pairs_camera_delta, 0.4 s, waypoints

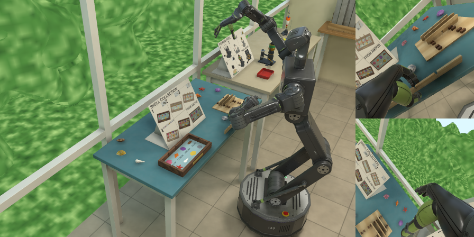R 302 -523 2291, 0 82 57, -97 -14 20, 96, tips 15 -12 123, 21 106 124, 4 106 125, -13 107 122, -28 104 102. L 382 17 2376, 1 82 58, 82 33 -47, 22, tips 15 -28 124, 24 -65 125, 6 -65 125, -10 -41 66, -21 -39 59. Base. Camera 1398, 0 -82 -57

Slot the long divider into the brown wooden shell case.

R: position x=+0 y=+0 z=+0 rotation rx=+0.1 ry=+0.0 rz=+0.0 | L: position x=+0 y=+6 z=+4 rotation rx=+0.0 ry=-0.1 rz=+0.0 grip=+1 thumb thumb_x=+0 thumb_y=+0 thumb_z=+0 index index_x=+0 index_y=+0 index_z=+1 middle middle_x=+0 middle_y=+0 middle_z=+0 ring ring_x=+0 ring_y=+0 ring_z=+0 little little_x=+0 little_y=+0 little_z=+0 | base forward=+0 left=+0 turn_left=+0.0
